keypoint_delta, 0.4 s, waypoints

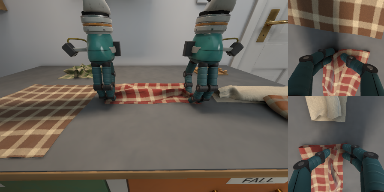R 138 141 257, 0 100 -1, 6 -1 -100, 28, tips 0 -22 145, 12 23 146, -12 22 146. L -98 141 263, 0 100 -1, -6 1 100, 17, tips 0 19 144, 12 -12 145, -12 -18 145. Base. Head 0 30. Camera 336, 0 50 87, 100 0 0

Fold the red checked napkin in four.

R500500501500501505500499491t500494501i500501500m500501500 L500500501500500502500500494t500502501i500499501m500498501 B500500500
